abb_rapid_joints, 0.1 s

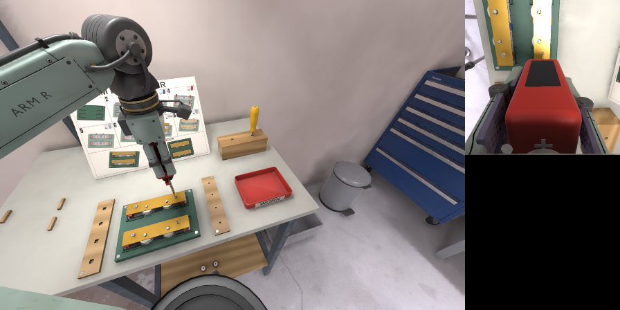R joints -74 112 58 118 -125 -104 -144, 571 39 189, 2 -1 -100, 100 -1 2, 42. Torso joints 602. Base. Head -18 43. Camera 234 -26 487, 70 -23 -68, -31 -95 0
MoveAbsJ [-73.8,112.2,58.4,117.6,-124.5,-103.8,-144.2], vmax, fine, tool0;
g_MoveTo 41.5;
Set_torso [601.5];
Set_base [0.0,0.0,0.0];
Set_head [-17.9,42.5];

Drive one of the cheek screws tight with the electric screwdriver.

MoveAbsJ [-73.7,111.9,59.0,118.1,-124.2,-103.5,-144.2], vmax, fine, tool0;
g_MoveTo 30.4;
Set_base [0.1,0.1,0.0];
